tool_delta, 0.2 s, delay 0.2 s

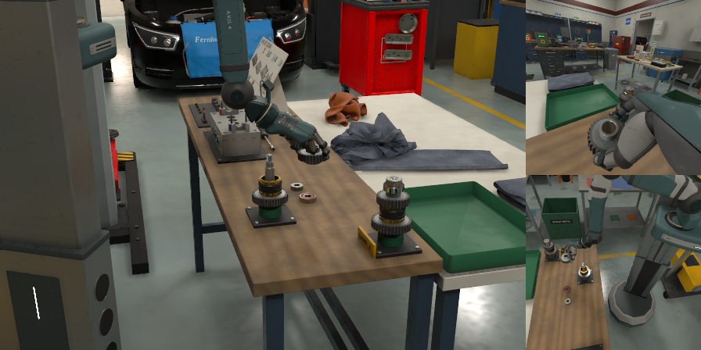R 110 511 1475, 37 81 46, 79 -1 -62, 41, tips 14 10 125, 16 88 126, 6 45 63. Base. Camera 698, -1 36 93, 100 2 0

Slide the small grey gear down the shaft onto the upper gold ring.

R487421454503500497485t504530495i502469496m500500500 B500500500
